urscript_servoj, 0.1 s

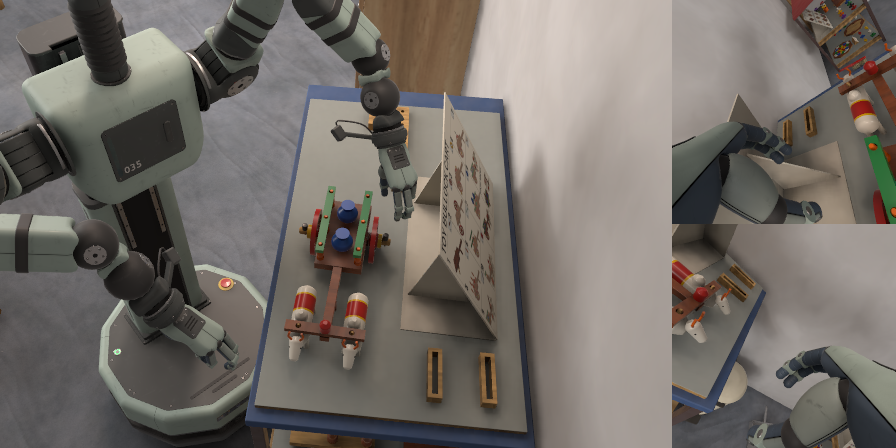R joints 129 39 57 120 45 10 -37, 498 -114 214, 4 2 -100, 90 43 5, 52, tips 13 7 105, 20 72 105, 6 71 105, -8 34 55. L joints 155 5 -39 125 -41 -1 -38, 453 317 229, 6 -2 -100, -96 28 -6, 53, tips 13 -6 104, 20 -72 105, 5 -72 105, -8 -34 55. Torso joints 736. Base. Camera 996 -286 1171, -47 41 -78, 63 77 2
servoj([2.2499, 0.6879, 0.9914, 2.0959, 0.7900, 0.1742, -0.6478]) # right
rq_move(91) # right
set_thumb([0.013, 0.007, 0.105]) # right
set_index([0.020, 0.072, 0.105]) # right
set_middle([0.006, 0.071, 0.105]) # right
set_ring([-0.008, 0.034, 0.055]) # right
servoj([2.7089, 0.0925, -0.6731, 2.1875, -0.7216, -0.0100, -0.6712]) # left
rq_move(87) # left
set_thumb([0.013, -0.006, 0.104]) # left
set_index([0.020, -0.072, 0.105]) # left
set_middle([0.005, -0.072, 0.105]) # left
set_ring([-0.008, -0.034, 0.055]) # left
set_torso([0.736])
set_base([0.000, 0.000, 0.0000])

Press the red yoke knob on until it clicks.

servoj([2.3227, 0.7911, 0.9589, 2.1352, 0.8342, 0.1463, -0.6536]) # right
rq_move(89) # right
set_thumb([0.013, 0.007, 0.104]) # right
set_middle([0.006, 0.072, 0.105]) # right
servoj([2.7078, 0.0931, -0.6730, 2.1863, -0.7213, -0.0097, -0.6712]) # left
rq_move(86) # left
set_base([0.000, 0.000, 0.0003])
